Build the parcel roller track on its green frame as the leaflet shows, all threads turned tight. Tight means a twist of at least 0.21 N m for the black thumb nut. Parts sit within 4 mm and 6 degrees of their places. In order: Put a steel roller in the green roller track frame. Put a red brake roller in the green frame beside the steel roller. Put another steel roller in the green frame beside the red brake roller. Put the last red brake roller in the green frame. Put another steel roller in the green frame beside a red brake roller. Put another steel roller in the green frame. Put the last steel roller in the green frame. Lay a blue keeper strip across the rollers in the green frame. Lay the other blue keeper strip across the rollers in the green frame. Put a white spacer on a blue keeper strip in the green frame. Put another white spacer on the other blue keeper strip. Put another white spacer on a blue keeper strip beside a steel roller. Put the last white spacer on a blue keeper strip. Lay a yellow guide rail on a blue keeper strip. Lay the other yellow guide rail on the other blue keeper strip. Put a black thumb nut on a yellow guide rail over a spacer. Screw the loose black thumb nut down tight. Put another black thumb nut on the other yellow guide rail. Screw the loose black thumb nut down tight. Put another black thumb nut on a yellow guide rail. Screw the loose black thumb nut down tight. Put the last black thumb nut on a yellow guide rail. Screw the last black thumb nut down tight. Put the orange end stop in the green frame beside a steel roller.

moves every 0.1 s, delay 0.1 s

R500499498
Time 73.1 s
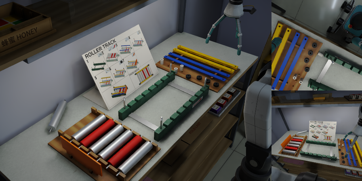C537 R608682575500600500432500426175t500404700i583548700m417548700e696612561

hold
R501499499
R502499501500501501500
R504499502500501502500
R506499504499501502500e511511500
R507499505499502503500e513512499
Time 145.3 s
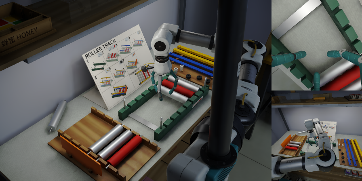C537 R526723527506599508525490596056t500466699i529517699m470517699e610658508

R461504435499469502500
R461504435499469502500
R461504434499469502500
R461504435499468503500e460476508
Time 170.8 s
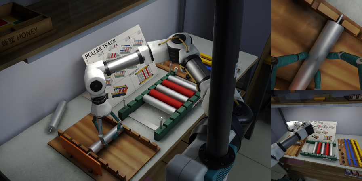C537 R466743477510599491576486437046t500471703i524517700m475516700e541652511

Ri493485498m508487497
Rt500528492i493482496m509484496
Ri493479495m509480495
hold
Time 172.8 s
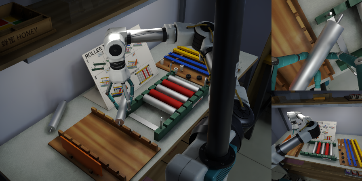C537 R487711495510600498599490493043t500472703i523516700m477516700e567642514

R547498539502458499500e553513500
R546498539501459498500e550511497
R544500537501461497500
R541506534501464497500
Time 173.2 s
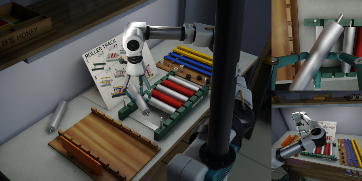C537 R503711509509599505591490540043t500472703i523515700m477516700e585645514

R534518529502469497500
R528530522502475498500
R518539513501483498500
R510541507
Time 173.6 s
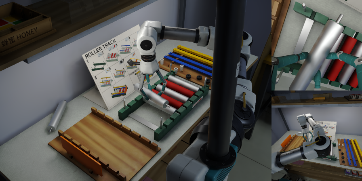C537 R515717520509599510570487571043t500472703i523515700m477516700e597650512

R503534502500496500500
R501526500
R500514498
R500506498
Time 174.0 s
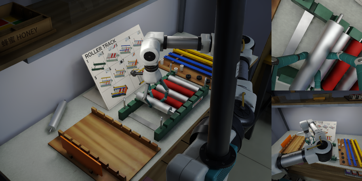C537 R518730522509599510563486576043t500472703i523515700m477516700e600655512

hold
hold
hold
R499498497
R498499496
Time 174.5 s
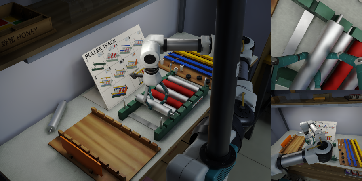C537 R518732522509599511563486576043t500472703i523515700m477516700e600656512

R498502496501500500500
R499506497
R500511498
R500514499
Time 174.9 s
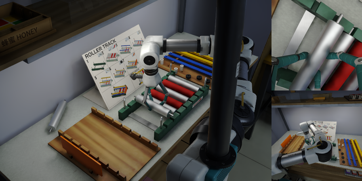C537 R517733522509599511563486576043t500472703i523515700m477516700e600656512

R500516499e502502500
R500515499
R500510498
hold
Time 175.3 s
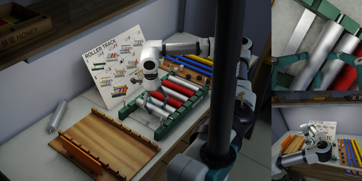C537 R517739522509599511563486576043t500472703i523515700m477516700e599657512

hold
hold
hold
R500498499t500507499i500499500m500499500
Rt500499500i500500501m500500501
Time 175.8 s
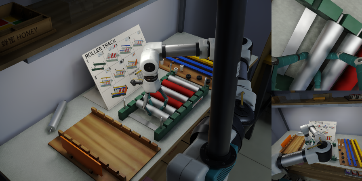C537 R518740522509599511563486576043t500472703i523516700m477516700e599657513

Ri501500500m499500500
Rt500499500i501499500m499499500
Rt500499499i502500499m498500499
Rt500498499i503501499m497501499
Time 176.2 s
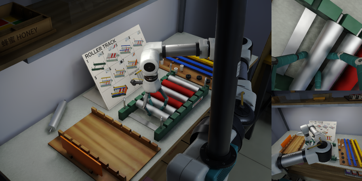C537 R517740522509599511563486576047t500469703i524517701m476517700e599657513

Rt500492498i508502499m491503500
Rt500490498i510503500m489504500
Rt500495498i506502500m493502500
Rt500501499i501500500m498500500
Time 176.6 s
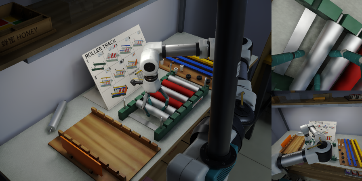C537 R517740522509599511563486576066t500460701i533520700m466521700e599657513

Ri498498499m501499500
Rm502498500
R500494498i499499500m503498500
R500484498t500501500
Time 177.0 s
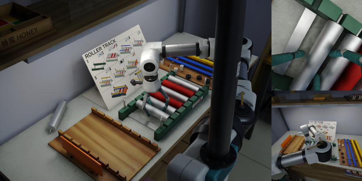C537 R517740522509599511563486576063t500462700i532518699m466519700e599657513

R500470498
R500455499
R496446498500501501500
R488442499500503501500
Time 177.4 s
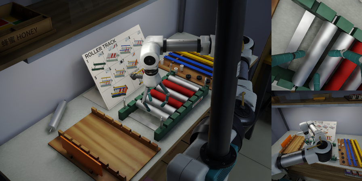C537 R517730522508599511563486576061t500463700i532518700m468518700e600655512

R476449498500506502500e480482503
R462462497500510504500e468482505
R449478497500513506500e461482505
R441493497499515507500e455489506
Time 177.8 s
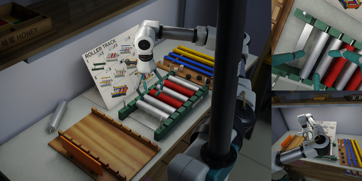C537 R508714522506599511570488571061t500463700i532518700m468518700e594649513

R435503497499516507500e450493505
R431508497499518508500
R429511496499518508500
R427511496498519509500
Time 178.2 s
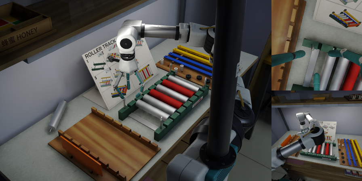C537 R486716521500600509583495556061t500463700i532518700m468518700e577646515

R427512496498519509500
R427511496498519509500
R427512497498518508500
R427512497497518508500
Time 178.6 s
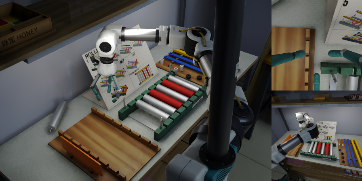C537 R461720521493600507593504536061t500463700i532518700m468518700e558647515

R427512497497518508500
R427511496496519509500e444512482
R428511496496518508500
R430511497496518508500
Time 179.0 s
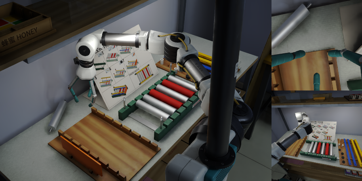C537 R435724520486599504598514515061t500463700i532518700m468518700e538650510

R436510497497516507500
R444510497497515507500
R454510497498512506500
R465516497498509504500
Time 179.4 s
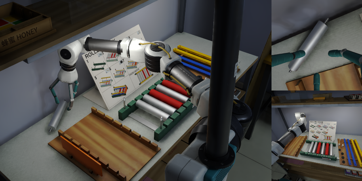C537 R416728520480598503598520498061t500463700i532518700m468518700e519655501

R477520498499506503500
R488523498
R496517499
R499510499
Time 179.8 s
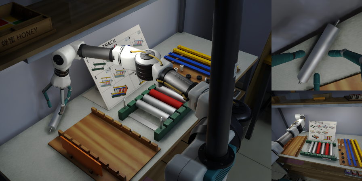C537 R405735520477597503597524489061t500463700i532518700m468518700e510660495

hold
hold
hold
R501505499
R501512499500501500500
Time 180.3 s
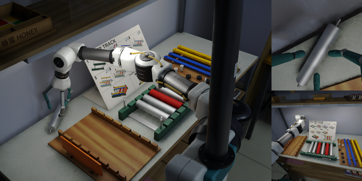C537 R405737520476597503596524489061t500463700i532518700m468518700e509662495

R501519499
R501521499
R501519499
R501516499
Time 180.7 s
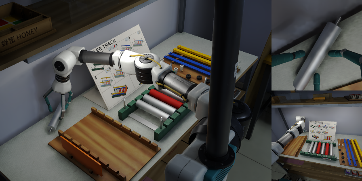C537 R405742520476597503596524488061t500463700i532518700m468518700e509665495

hold
R501504498
hold
R501499498
